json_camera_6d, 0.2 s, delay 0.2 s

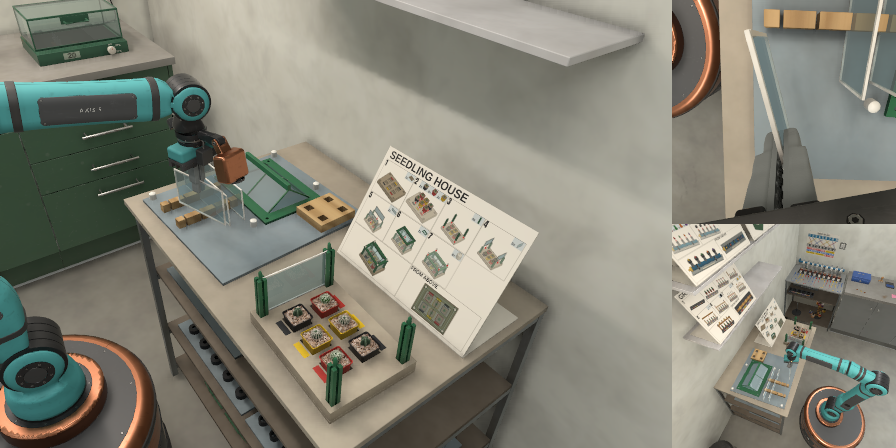R -327 -90 1250, -5 80 60, 56 -48 67, 2. Base. Camera 865, 4 -80 -60
{"arm": {"position": [-0.327, -0.090, 1.250], "rotation": [-0.824, -0.371, 0.428, 0.564, -0.477, 0.674], "gripper": 0.002}, "base": [0.000, 0.000, 0.000]}

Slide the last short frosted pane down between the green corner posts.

{"arm": {"position": [-0.245, -0.054, 1.167], "rotation": [-0.941, -0.232, 0.245, 0.335, -0.552, 0.764], "gripper": 0.000}, "base": [0.000, 0.000, 0.000]}
